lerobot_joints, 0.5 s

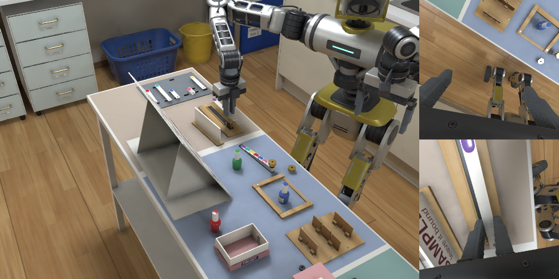R joints 106 76 -121 130 -97 76 -18, 317 -293 51, 0 0 -100, -95 31 0, 15. L joints -19 136 36 107 -47 85 -142, 375 256 302, 0 0 -100, 0 -100 0, 110. Torso joints 368. Base. Camera 1351 576 950, -58 -54 -61, -68 73 -1
{"right_j1.pos": 106.4, "right_j2.pos": 75.9, "right_j3.pos": -121.1, "right_j4.pos": 130.1, "right_j5.pos": -96.7, "right_j6.pos": 76.2, "right_j7.pos": -18.2, "right_grip.pos": 14, "left_j1.pos": -19.2, "left_j2.pos": 136.1, "left_j3.pos": 36.0, "left_j4.pos": 107.2, "left_j5.pos": -46.6, "left_j6.pos": 85.0, "left_j7.pos": -142.3, "left_grip.pos": 100, "t1.pos": 368.4, "forward.pos": 0.0, "left.pos": 0.0, "turn_left.pos": 0.0}

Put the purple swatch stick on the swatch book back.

{"right_j1.pos": 105.9, "right_j2.pos": 74.7, "right_j3.pos": -120.7, "right_j4.pos": 127.2, "right_j5.pos": -96.0, "right_j6.pos": 75.6, "right_j7.pos": -20.1, "right_grip.pos": 0, "left_j1.pos": -19.2, "left_j2.pos": 136.1, "left_j3.pos": 36.0, "left_j4.pos": 107.1, "left_j5.pos": -46.6, "left_j6.pos": 85.0, "left_j7.pos": -142.3, "left_grip.pos": 100, "t1.pos": 368.3, "forward.pos": 0.0, "left.pos": 0.0, "turn_left.pos": 0.0}
